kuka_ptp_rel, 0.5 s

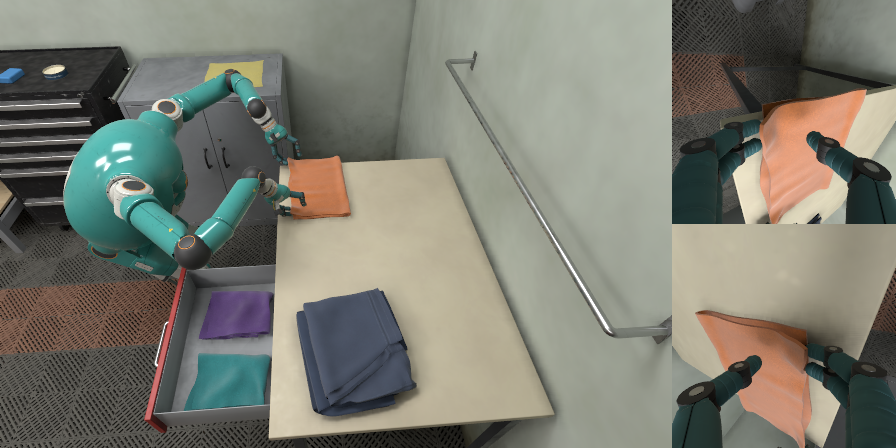R joints 105 76 -60 118 74 -68 -114, 582 -146 842, 48 26 -84, -87 0 -49, 47, tips 0 -33 145, 12 31 146, -12 31 146. L joints 106 75 -61 121 71 -72 -109, 570 143 843, 49 -21 -84, 86 1 50, 48, tips 0 33 145, 12 -32 146, -12 -32 147. Torso joints 302. Base. Camera 657 -1112 1802, 5 67 -74, 100 -8 0

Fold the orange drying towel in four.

R: PTP_REL {A1 1.05, A2 1.26, A3 1.07, A4 2.11, A5 1.55, A6 -1.49, A7 0.99}
R: GRIP(48.5)
L: PTP_REL {A1 1.94, A2 1.40, A3 0.15, A4 2.11, A5 1.92, A6 -1.08, A7 1.14}
L: GRIP(48.6)
